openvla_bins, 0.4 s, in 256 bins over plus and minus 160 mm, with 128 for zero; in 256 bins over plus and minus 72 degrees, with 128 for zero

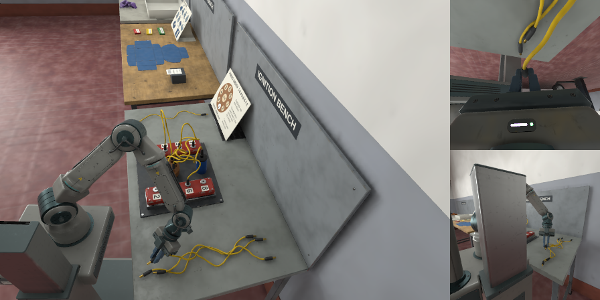R -276 426 1087, -53 80 27, 63 59 -51, 14. Base. Camera 1210, 9 -70 -71

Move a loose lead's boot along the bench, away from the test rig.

154 180 117 127 110 113 1 128 128 128
